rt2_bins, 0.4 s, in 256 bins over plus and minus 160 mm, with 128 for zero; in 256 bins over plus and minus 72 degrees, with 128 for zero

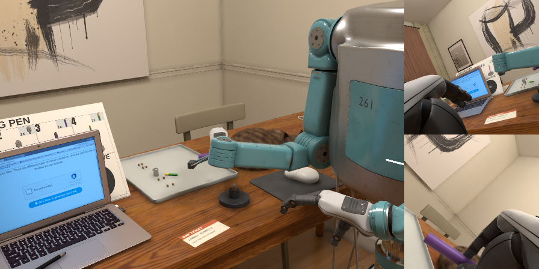R 303 -443 107, -35 -57 -74, -31 -68 67, 1, tips 16 34 124, 16 57 125, 6 44 63. L 342 27 113, 12 -66 -74, -61 54 -58, 96, tips 15 12 123, 21 -106 124, 4 -106 125. Base. Camera 823 566 535, -40 -86 -31, -90 43 -4

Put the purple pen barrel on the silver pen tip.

0 132 154 137 130 163 160 255 128 128 128 128 128 128 128 128 128 128 128 128 128 128 128 0 128 128 128 128 128 128 128 128 128 128 128 128
